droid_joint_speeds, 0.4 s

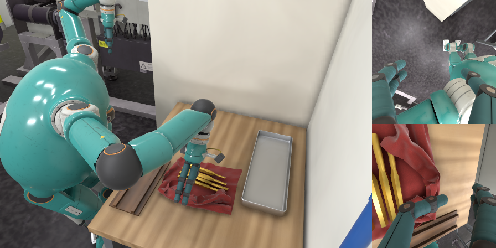R joints 113 102 -83 120 -81 108 -12, 369 -428 933, -24 -33 -91, -54 -74 41, 48, tips 0 15 128, 12 80 144, -12 79 144. L joints 103 128 -28 134 -30 112 -39, 197 327 1102, -10 -1 -100, -1 -100 1, 106, tips 0 62 145, 12 -61 146, -12 -61 146. Torso joints 385. Base. Camera 209 -950 1583, 21 77 -60, 97 -26 1

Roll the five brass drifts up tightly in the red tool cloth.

[0.16, -0.61, -0.04, -0.33, 0.12, 0.07, 0.32, 0.62, 0.000, 0.000, 0.000, 0.000, 0.000, 0.000, 0.000, 0.000, 0.000, 0.00, 0.00, 0.01, 0.00, 0.01, 0.00, 0.00, 0.15, 0.000, 0.000, 0.000, 0.000, 0.000, 0.000, 0.000, 0.000, 0.000, 0.000, 0.000, 0.000, 0.000]
